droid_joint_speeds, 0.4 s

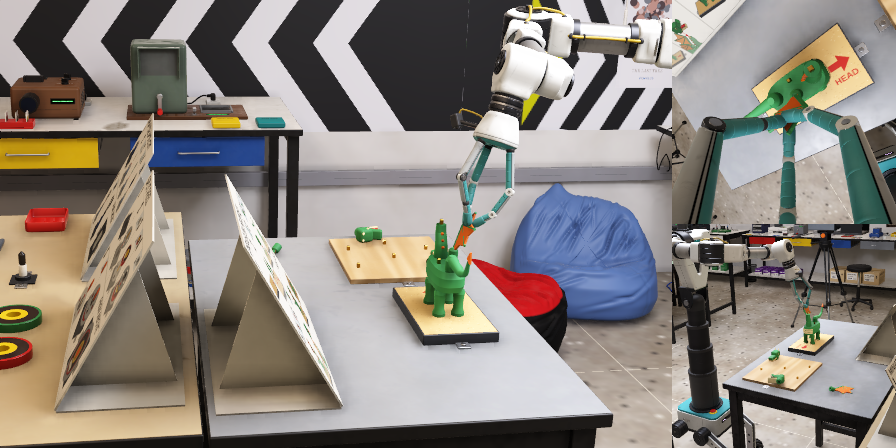R joints 94 21 -98 104 74 -70 -118, 621 79 194, 30 18 -94, -85 -39 -35, 0, tips 0 -2 197, 7 -2 199, -2 9 197. Torso joints 450. Base. Camera 1171 1737 709, -17 -94 -29, -98 17 3

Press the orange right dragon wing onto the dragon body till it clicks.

[0.03, 0.01, 0.02, 0.01, 0.03, -0.02, -0.01, 0.82, 0.000, 0.000, 0.000, 0.000, 0.000, 0.000, 0.000, 0.000, 0.000, 0.000, 0.000, 0.000, 0.000]
